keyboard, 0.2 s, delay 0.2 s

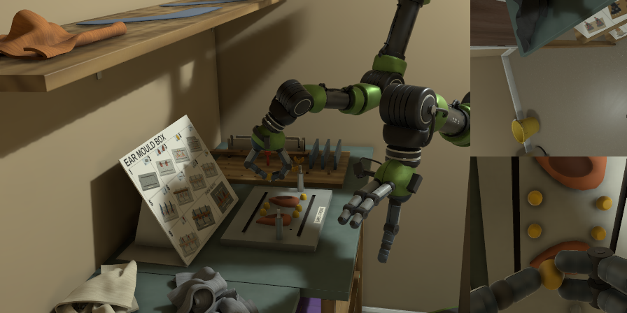R 64 564 1493, -1 100 1, 99 1 -13, 10, tips 0 -14 128, 12 13 131, -12 13 131. L 203 457 907, -52 69 -50, 49 72 48, 126, tips 0 75 145, 12 -74 147, -12 -74 147. Base. Camera 690, -2 31 95, 100 5 0

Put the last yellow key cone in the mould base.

R> d12 f33 s26 q1 x10
